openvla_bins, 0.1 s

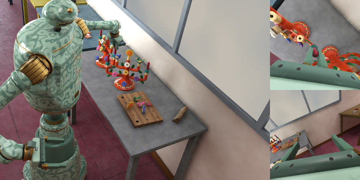R -302 261 1188, 90 11 42, 23 71 -67, 110. L -144 -320 2147, 1 62 78, 83 44 -36, 16. Base. Camera 2112, 15 -78 -61

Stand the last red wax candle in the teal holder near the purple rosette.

128 128 128 128 128 128 255 127 131 130 128 128 128 28 128 128 128
